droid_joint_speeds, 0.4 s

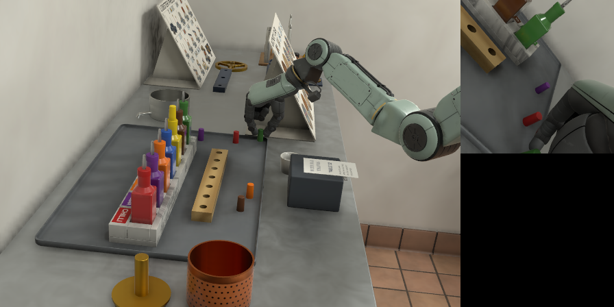R joints 50 35 75 22 -74 -54, 599 -496 42, 5 -26 -96, 100 0 5, 1, tips 19 41 148, 21 70 150, 8 52 88, -14 48 78. Torso joints 679. Base. Camera 567 943 594, 7 -91 -40, -99 -10 6

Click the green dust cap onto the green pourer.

[-0.34, 0.14, 0.19, -0.46, -0.14, 0.73, 1.00, 0.003, 0.002, -0.001, 0.003, -0.003, -0.001, 0.000, 0.001, -0.008, 0.000, 0.000, -0.008, 0.000, 0.000, 0.000, 0.000]
